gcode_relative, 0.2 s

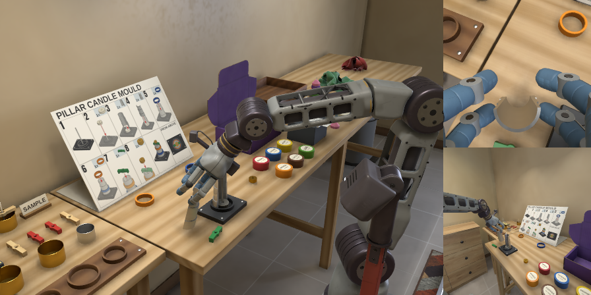R 663 254 126, 55 27 -79, 44 -90 0, 34, tips 18 -25 147, 18 25 147, -18 27 148, -18 -28 148. Base. Camera 55 976 695, 52 -74 -43, -82 -58 0

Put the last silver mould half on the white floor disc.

G91 G1 X-12.8 Y-26.1 Z10.8 A0.5 B0.3 C-6.5 S33.7
M100 (ring) 0.0 1.1 -0.4
